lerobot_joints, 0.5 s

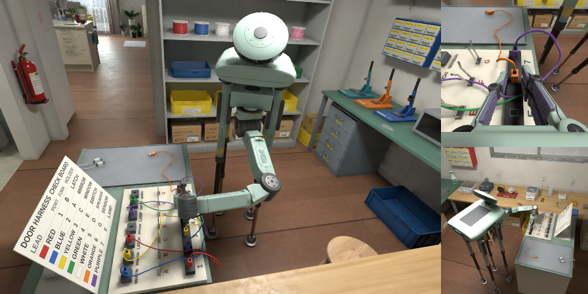R joints -25 72 81 87 53 103 89, 577 -248 64, -77 -29 -57, -35 94 0, 27. Torso joints 613. Base. Camera 1381 -20 861, -84 -8 -54, -14 99 7
{"j1.pos": -24.8, "j2.pos": 71.9, "j3.pos": 80.6, "j4.pos": 86.7, "j5.pos": 52.7, "j6.pos": 103.0, "j7.pos": 89.4, "grip.pos": 23, "t1.pos": 613.4, "forward.pos": 0.0, "left.pos": 0.0, "turn_left.pos": 0.0}

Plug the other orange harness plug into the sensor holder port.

{"j1.pos": -24.5, "j2.pos": 74.9, "j3.pos": 79.6, "j4.pos": 85.5, "j5.pos": 49.8, "j6.pos": 104.1, "j7.pos": 89.0, "grip.pos": 23, "t1.pos": 614.2, "forward.pos": -0.1, "left.pos": 0.0, "turn_left.pos": 0.0}
